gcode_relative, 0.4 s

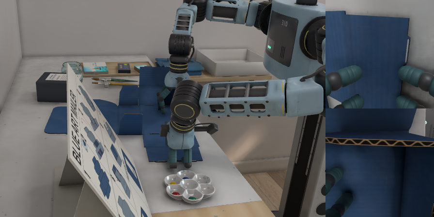R 428 -29 15, 1 1 -100, -100 0 -1, 77, tips 19 -51 130, 19 42 131, -19 40 131, -19 -43 130. L 472 268 7, 0 -47 -88, -1 88 -47, 35, tips 19 26 110, 19 -25 109, -19 -25 110, -19 26 110. Base. Camera 623 1107 486, -12 -92 -38, -99 11 5

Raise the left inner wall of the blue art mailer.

T1 G91 G1 X0.1 Y-0.3 Z-0.1 A0.0 B0.0 C0.0 S61.7
T1 M100 (ring) 0.0 0.9 -0.1
T2 G91 G1 X0.4 Y-2.3 Z13.8 A0.3 B0.0 C-0.1 S33.9
T2 M100 (thumb) 0.0 -0.5 -1.1
